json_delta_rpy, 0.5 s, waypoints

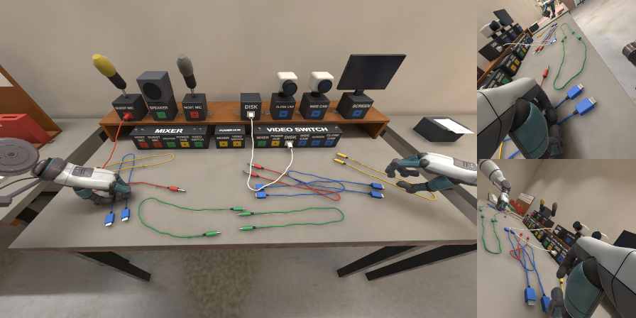R 566 -503 65, 30 40 -86, 52 69 50, 9, tips 24 37 133, 26 80 136, 9 54 93. L 530 415 -2, 1 0 -100, -32 95 0, 0, tips 24 -44 133, 27 -73 134, 9 -54 93. Base. Head 0 45. Camera 246 -1 480, 71 0 -71, 0 -100 0

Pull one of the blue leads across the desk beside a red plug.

{"right": {"position": {"x": 0.3, "y": 0.4, "z": 0.2}, "thumb": {"thumb_x": 0.0, "thumb_y": -0.2, "thumb_z": 0.0}, "index": {"index_x": -0.1, "index_y": 0.0, "index_z": -0.1}, "middle": {"middle_x": 0.0, "middle_y": -0.1, "middle_z": 0.0}}, "left": {"position": {"x": -0.6, "y": 1.2, "z": -3.6}, "rotation": {"roll": 0.1, "pitch": 0.1, "yaw": 0.0}, "thumb": {"thumb_x": 0.0, "thumb_y": -6.2, "thumb_z": 0.0}, "index": {"index_x": 0.3, "index_y": 7.2, "index_z": 1.1}, "middle": {"middle_x": 0.0, "middle_y": 0.0, "middle_z": 0.1}}, "base": {"forward": -0.1, "left": 0.0, "turn_left": 0.0}}
